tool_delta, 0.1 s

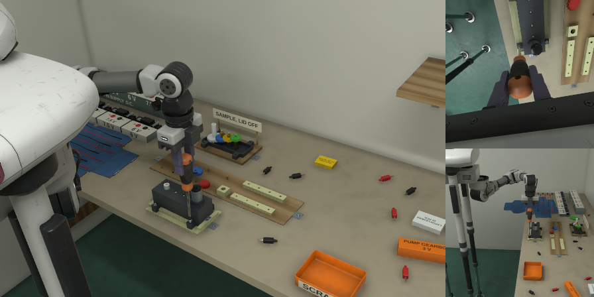R -133 688 989, 0 100 -1, 55 1 83, 31. Camera 892, -3 55 84, 100 6 0

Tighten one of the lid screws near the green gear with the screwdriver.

R501498504500499562491
